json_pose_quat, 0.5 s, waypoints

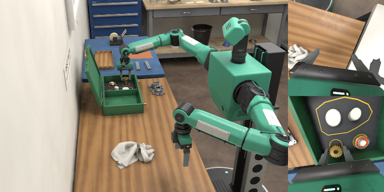R 569 -621 56, -1 0 -100, 100 -6 -1, 45. L 473 410 168, 0 0 -100, 0 100 0, 110. Base. Camera 835 1479 1064, -16 -86 -48, -98 19 -1
{"right": {"position": [0.569, -0.621, 0.056], "rotation": [0.002, -0.729, -0.684, 0.002], "gripper": 0.045}, "left": {"position": [0.473, 0.410, 0.168], "rotation": [0.001, 0.000, -1.000, 0.000], "gripper": 0.110}, "base": [0.000, 0.000, 0.000]}

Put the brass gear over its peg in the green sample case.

{"right": {"position": [0.568, -0.621, 0.031], "rotation": [0.001, -0.729, -0.684, 0.002], "gripper": 0.035}}
